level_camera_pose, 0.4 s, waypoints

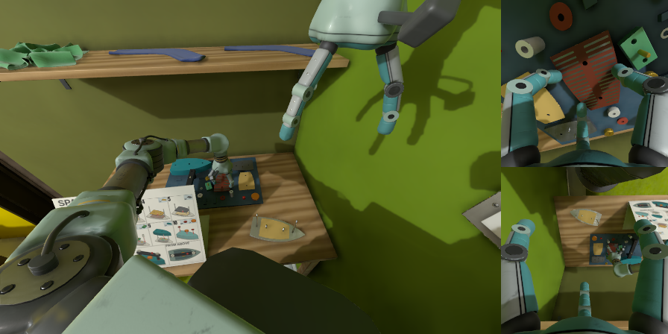R 116 125 243, 0 100 0, -91 0 42, 142, tips 0 -82 147, 71 41 147, -71 41 147. L -137 647 558, -1 100 0, -99 -1 -16, 77, tips 0 51 146, 34 -26 146, -37 -27 146. Base. Camera 681, -1 70 71, 100 1 0
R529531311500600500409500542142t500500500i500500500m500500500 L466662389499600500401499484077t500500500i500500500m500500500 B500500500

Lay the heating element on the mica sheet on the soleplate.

L466648389499600500401499485062t500477496i484514495m521518493
